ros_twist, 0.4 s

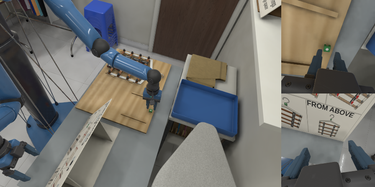R 345 -428 141, 48 4 -88, 38 -91 18, 94. L 703 85 62, 11 -8 -99, 99 8 11, 29. Base. Camera 770 -510 920, -14 60 -78, 94 33 8

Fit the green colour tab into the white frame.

right_twist: {linear: {x: 0.000, y: 0.000, z: 0.000}, angular: {x: 0.00, y: 0.00, z: 0.00}}
right_gripper: {position: 0.094}
left_twist: {linear: {x: -0.001, y: 0.000, z: -0.085}, angular: {x: 0.22, y: 0.02, z: 0.00}}
left_gripper: {position: 0.029}
cmd_vel: {linear: {x: 0.000, y: 0.000}, angular: {z: 0.000}}
